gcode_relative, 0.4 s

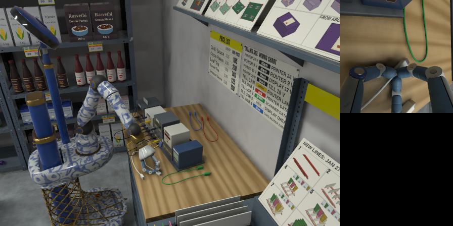R 338 -483 858, 24 -58 -78, -66 -69 31, 5, tips 0 -10 133, 9 5 133, -9 6 133. Base. Camera -64 -1529 1790, 37 80 -46, 90 -43 -2

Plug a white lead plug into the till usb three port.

G91 G1 X-0.2 Y0.7 Z0.1 A-1.1 B-0.4 C0.0 S0.0
M100 (thumb) 0.0 3.1 -3.5
M100 (index) -4.1 -2.3 -4.1
M100 (middle) 4.8 -2.6 -4.8
